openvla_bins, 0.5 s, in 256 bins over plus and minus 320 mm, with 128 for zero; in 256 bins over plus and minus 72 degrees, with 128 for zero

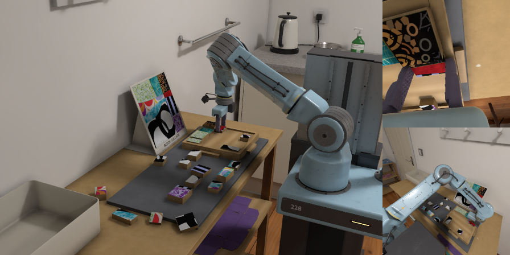R 127 -15 1932, -3 93 38, 42 -33 85, 49. Camera 757, 3 -93 -37

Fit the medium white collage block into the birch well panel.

128 127 128 128 128 128 228
